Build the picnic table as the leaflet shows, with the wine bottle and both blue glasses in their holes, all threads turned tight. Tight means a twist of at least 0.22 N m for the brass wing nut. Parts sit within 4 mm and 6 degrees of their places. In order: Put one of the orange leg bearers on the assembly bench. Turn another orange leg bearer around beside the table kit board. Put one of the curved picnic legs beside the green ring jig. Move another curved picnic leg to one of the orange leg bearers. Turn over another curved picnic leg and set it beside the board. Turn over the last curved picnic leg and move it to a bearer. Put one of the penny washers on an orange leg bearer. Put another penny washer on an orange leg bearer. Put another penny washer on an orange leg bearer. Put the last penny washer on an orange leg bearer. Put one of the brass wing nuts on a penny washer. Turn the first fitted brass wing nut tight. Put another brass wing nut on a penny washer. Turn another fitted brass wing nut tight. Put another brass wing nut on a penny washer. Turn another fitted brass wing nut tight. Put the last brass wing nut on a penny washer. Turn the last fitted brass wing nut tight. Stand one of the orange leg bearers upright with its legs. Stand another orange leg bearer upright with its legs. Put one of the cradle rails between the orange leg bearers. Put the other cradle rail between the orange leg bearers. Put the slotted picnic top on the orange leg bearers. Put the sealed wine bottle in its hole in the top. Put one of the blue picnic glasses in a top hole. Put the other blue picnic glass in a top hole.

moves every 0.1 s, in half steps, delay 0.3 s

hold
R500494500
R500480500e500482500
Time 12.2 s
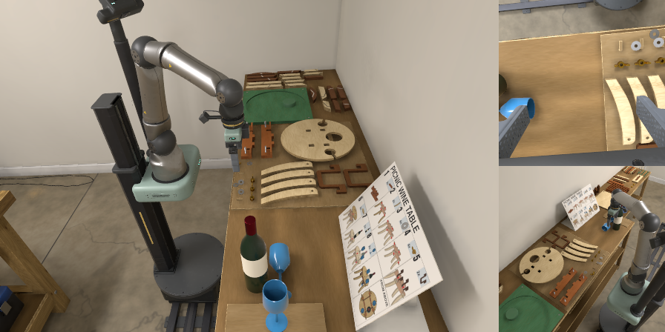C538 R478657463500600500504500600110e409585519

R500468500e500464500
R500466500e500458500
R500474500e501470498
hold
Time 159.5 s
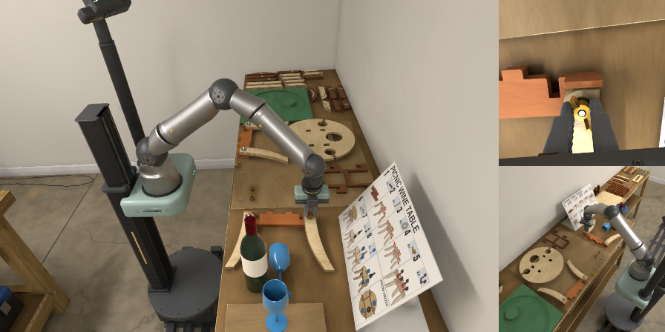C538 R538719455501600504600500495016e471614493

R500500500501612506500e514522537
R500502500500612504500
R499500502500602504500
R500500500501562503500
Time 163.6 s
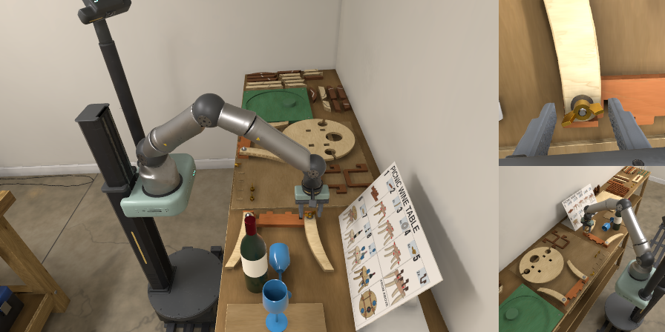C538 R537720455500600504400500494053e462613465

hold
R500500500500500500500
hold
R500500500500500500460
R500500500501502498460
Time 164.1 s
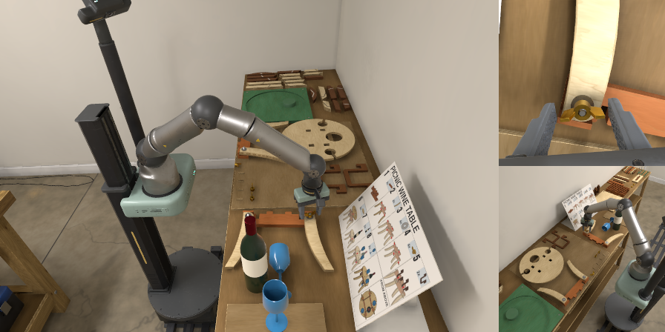C538 R537720455500600504403501476053e461613463

R500500500501504498460
hold
R500500500500526500500
R500500500501570503500
R500500500500600504500
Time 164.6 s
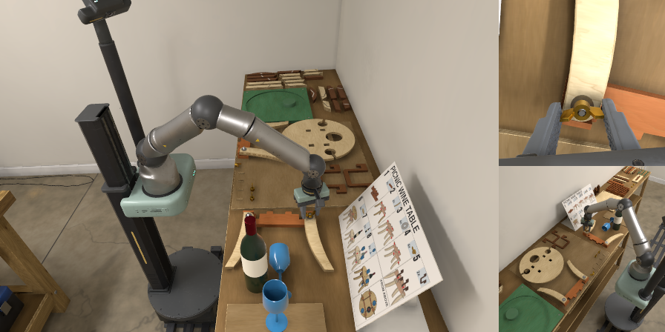C538 R537720455500600504403501477041e461613463

R500500500500610504500
R500500500501610503500
R500500500500610504500
R500500500500610504500
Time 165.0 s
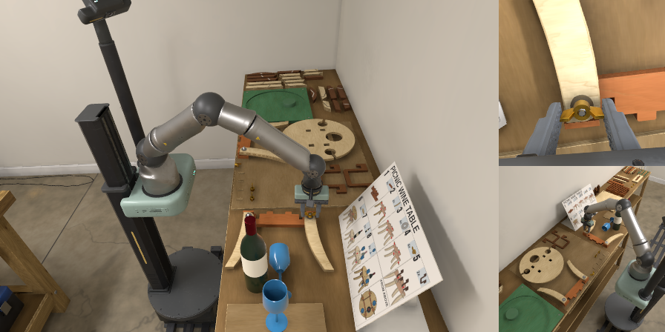C538 R537720455500600504401500512041e462612467

R500500500500610504500
R500500500500610504500
R500500500500610504500
R500500500502610504500
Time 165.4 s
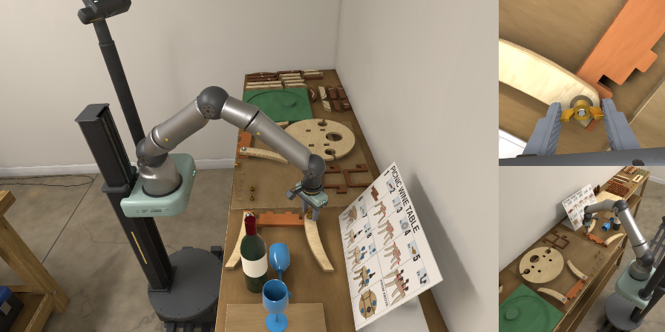C538 R537720455500600504443497582041e465611475

R500500500502612504500
R500500500500610504500
R500500500500610504500
R500500500501612506500
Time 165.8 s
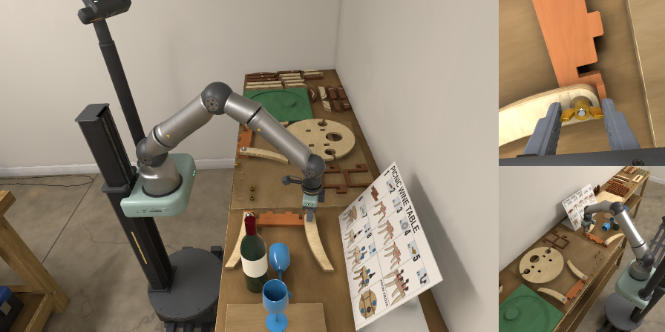C538 R537720455501600504534496594041e467612482

R500500500502610504500
R500500500500610504500
R500502500500610504500
R500500500501610503500
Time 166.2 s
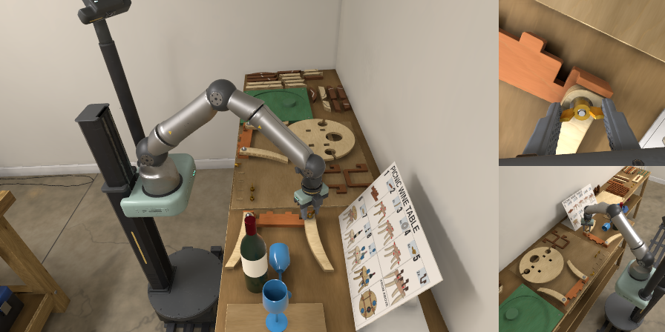C538 R537720455500600504593498536041e470613489

R500500500501610503500
R500500500500612504500
R500500500500612504500
R500500500500610504500
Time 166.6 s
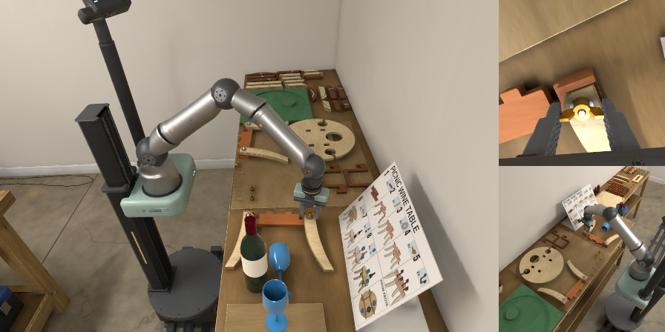C538 R537720455501600504589501455041e472615496

R498500499500610504500
R500500500501586503500
R500500500500540500500
R500500500500510500500
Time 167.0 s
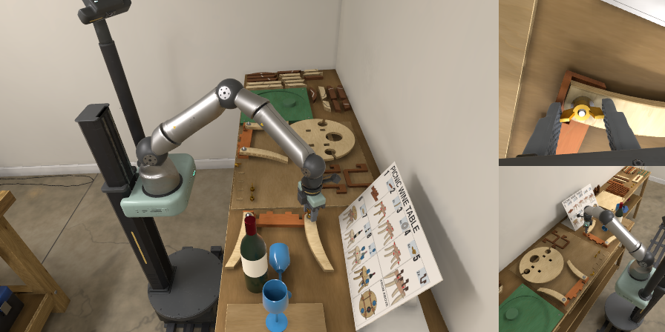C538 R537720455501600504525504403041e475619503

hold
hold
R500500500500498500512
hold
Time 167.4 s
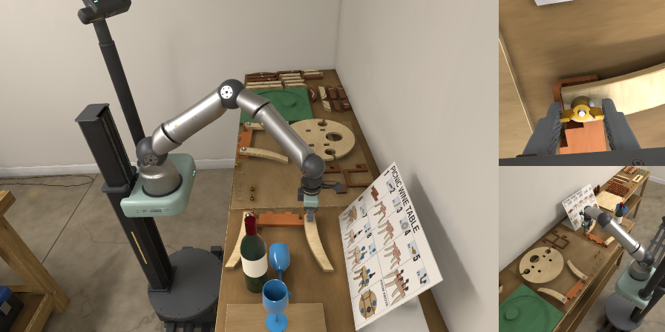C538 R537720455501600504485504401041e476621506

R500500500500500500500
hold
hold
hold
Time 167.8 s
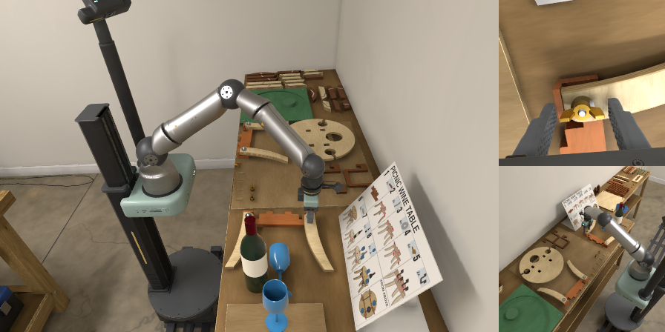C538 R537720455501600504486504401053e476621505

R500500500500474500500
R500500500499430497500
R498500499500400496500
R498500499499390497500e492486476
R501500498498388496500
R502500501499390494500
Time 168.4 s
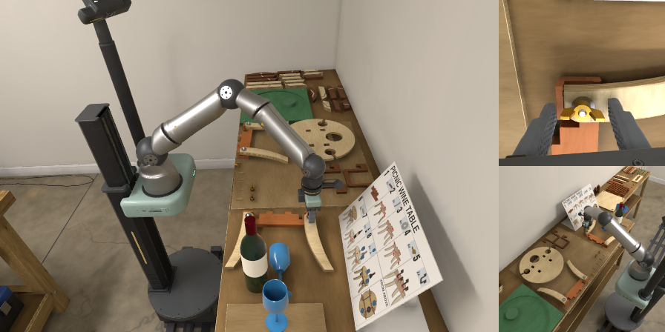C538 R537720455501600504511504401053e475619504

R498500499500390496500
R500500500500390496500
R500500500500388496500
R500500500499388497500
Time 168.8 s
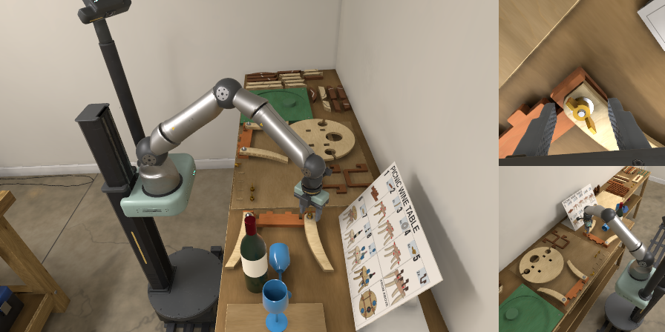C538 R537720455501600504582502442053e473616497

R500500500499390497500
R500500500500390496500
R500500500500390496500
R500500500499390494500
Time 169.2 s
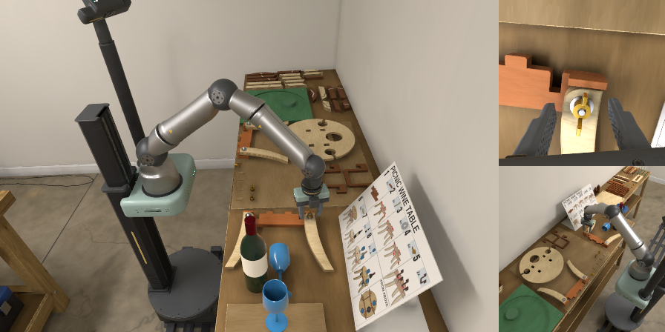C538 R537720455500600504597499524053e470613490

R500500500499390494500
R498500499500390496500
R500500500499390497500
R500500500499388497500
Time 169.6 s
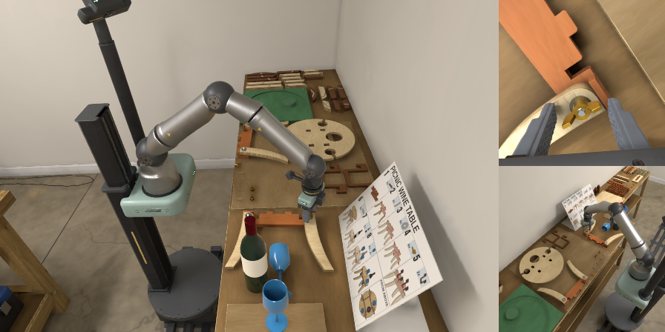C538 R537720455500600504547496588053e468612483

R501500503500388496500
R500500500500390496500
R500500500500390496500
R500500500499390494500
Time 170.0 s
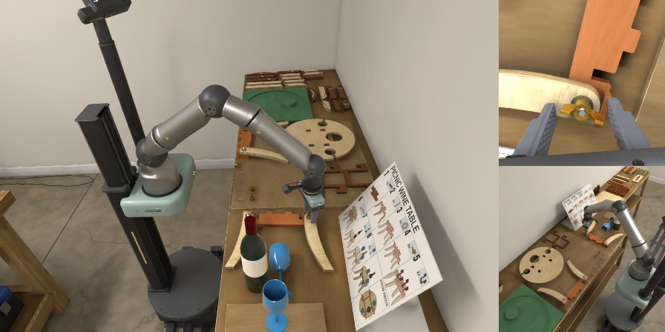C538 R537720455500600504464496593053e465612475

R500500500499390494500
R500500500500390496500
R501500498499416497500
R498500499499460497500
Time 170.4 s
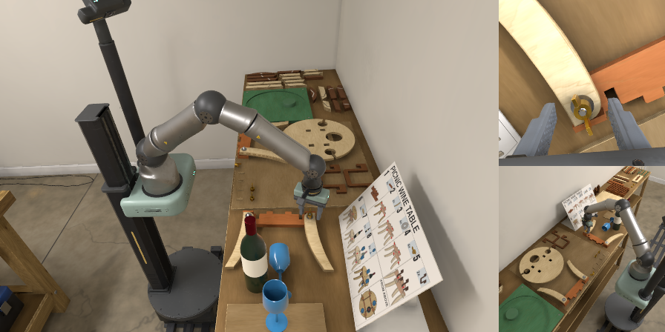C538 R537720455500600504406499535053e462612468

hold
R500500500500500500500
hold
R502502501500500500460
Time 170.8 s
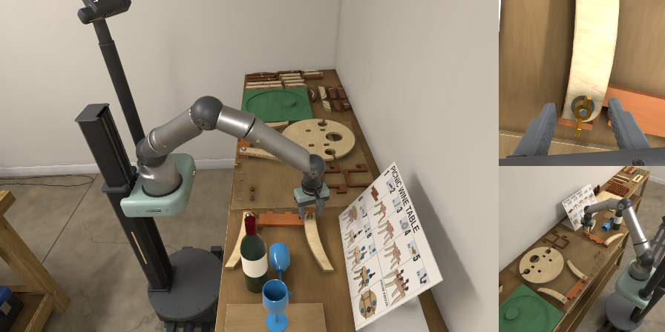C538 R537720455501600504403502476053e461613462

R500502500502498501460
R500500500502498501460
R500500500500500500477
R502500501500526500500
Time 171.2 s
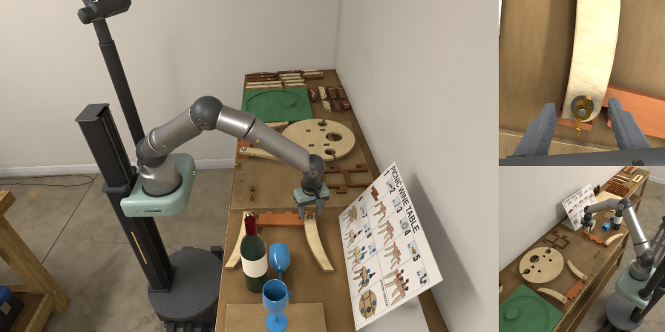C538 R537720455501600504403502475053e461613462

R500500500501570503500
R500500500500600504500
R500500500500610504500
R500500500500612504500
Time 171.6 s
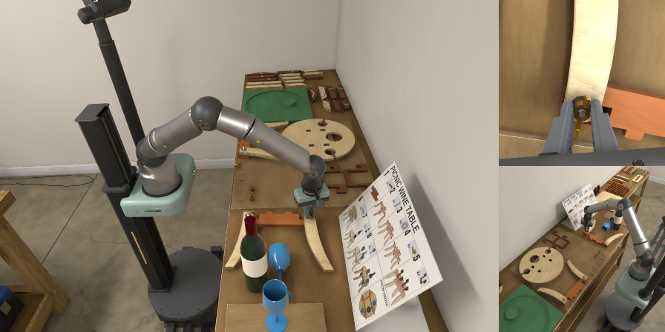C538 R537720455500600504402501482016e461614463

R500500500500612504500
R502500501500612504500e513496542
R502500501501610503500
R502500501501610503500
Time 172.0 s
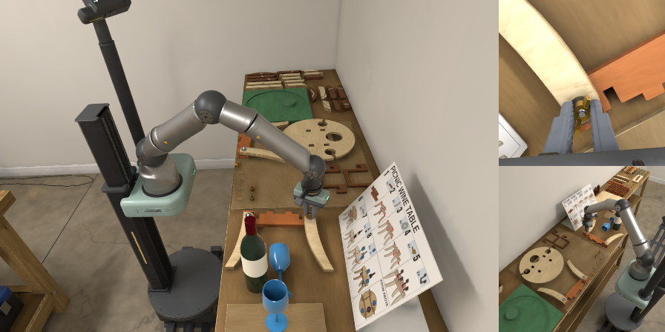C538 R537720455500600504413498549016e463612470

R500500500501612506500
R500500500501612506500
R500500500500610504500
R500500500500610504500
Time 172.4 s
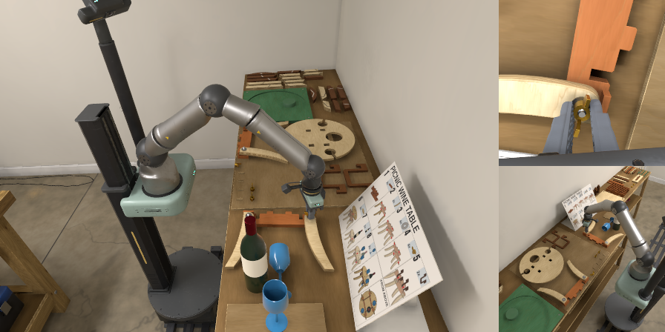C538 R537720455501600504491496599016e466611478

R500500500500612504500
R500500500501612503500
R500500500501610503500
R498500499501610506500
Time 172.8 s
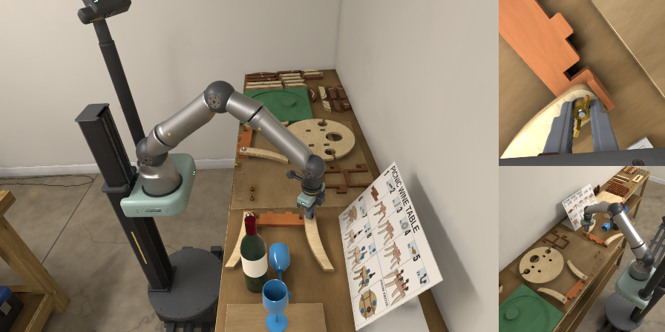C538 R537720455501600504561496579016e469612485

R500500500501612506500
R500500500500612504500
R500500500500610504500
R500500500500610504500
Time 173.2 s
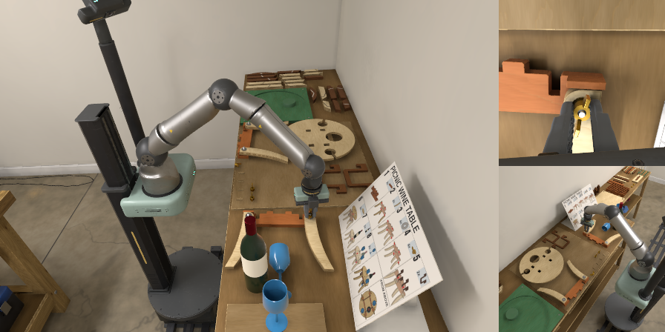C538 R537720455501600504600499496016e471614492

R500500500500610504500
R500500500501612503500
R500500500501612503500
R498500499500586504500e510518528
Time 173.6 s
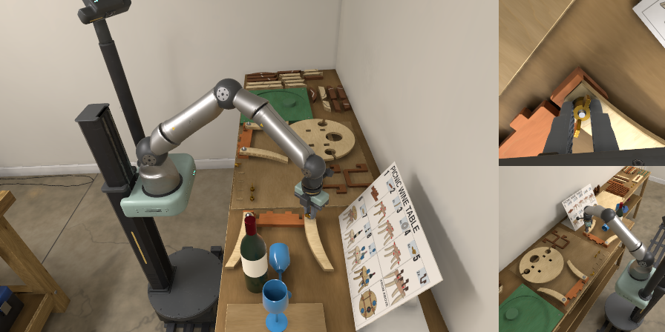C538 R537720455500600504563503422016e474617499

R500500500499540502500
hold
hold
hold
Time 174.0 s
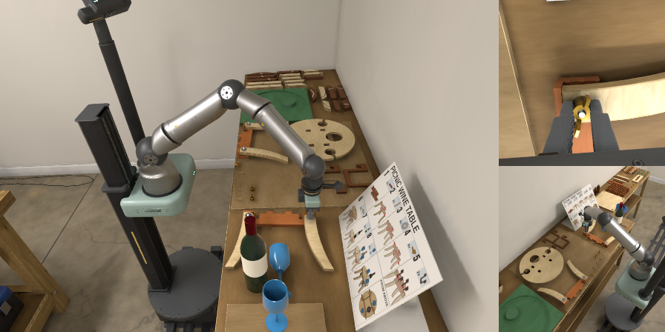C538 R537720455500600504490504401016e476621506

hold
hold
R499500497
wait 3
R500500500500500500537
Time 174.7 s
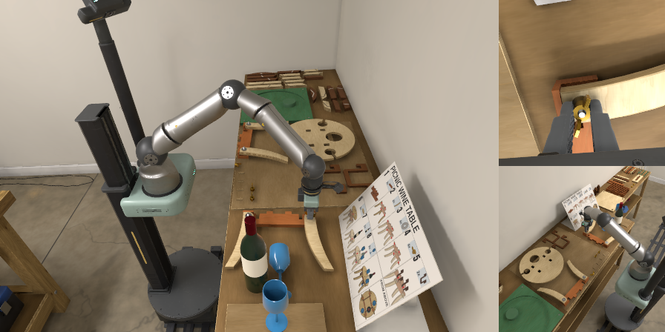C538 R537720455501600504486504401016e476621506

hold
hold
hold
hold
hold
